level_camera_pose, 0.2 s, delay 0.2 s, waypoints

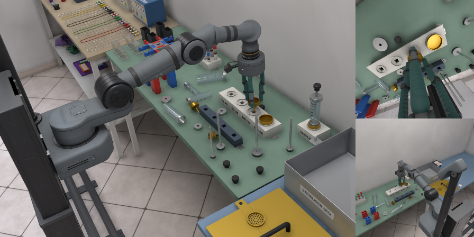R 173 966 1336, 3 100 0, 68 -2 -73, 46. Base. Camera 1069, -8 60 79, 99 13 0
R543742584503600500568498427046 B500500500

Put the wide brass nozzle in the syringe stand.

R543744584503600500568498427041
